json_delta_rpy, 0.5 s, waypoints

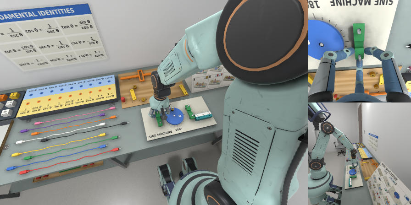R 349 102 46, -1 7 -100, 52 85 5, 27, tips 0 -23 146, 19 10 146, -18 10 146. Base. Camera 45 194 635, 53 -13 -84, -24 -97 0

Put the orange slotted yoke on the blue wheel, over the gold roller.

{"arm": {"position": {"x": -0.1, "y": 0.0, "z": 7.6}, "grip": 0.25, "thumb": {"thumb_x": 0.0, "thumb_y": -3.7, "thumb_z": 0.2}, "index": {"index_x": 3.7, "index_y": 2.4, "index_z": 0.0}, "middle": {"middle_x": -4.8, "middle_y": 2.4, "middle_z": 0.0}}, "base": {"forward": 0.1, "left": 0.0, "turn_left": 0.0}}
